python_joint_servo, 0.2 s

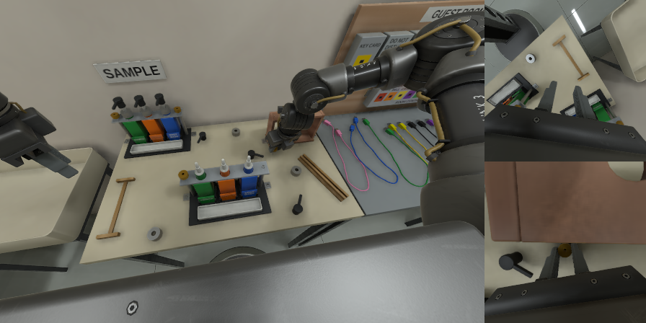R joints 105 31 -118 117 -61 -13 -21, 523 -204 818, 27 7 -96, 23 -97 0, 24. L joints 149 49 -121 135 -76 37 121, 364 327 1037, 0 0 -100, 76 65 0, 33. Torso joints 629. Base. Camera 122 -11 1315, 58 -9 -81, -15 -99 0
right.servo_j([1.827, 0.544, -2.056, 2.037, -1.061, -0.223, -0.369])
right.gripper.move(0.024)
left.servo_j([2.595, 0.860, -2.111, 2.361, -1.333, 0.638, 2.111])
left.gripper.move(0.033)
torso.move(0.629)
base.move(0.000, 0.000, 0.000)

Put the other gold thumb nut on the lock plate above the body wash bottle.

right.servo_j([1.870, 0.552, -2.036, 2.048, -1.086, -0.168, -0.366])
right.gripper.move(0.022)
left.servo_j([2.597, 0.862, -2.110, 2.363, -1.333, 0.638, 2.112])
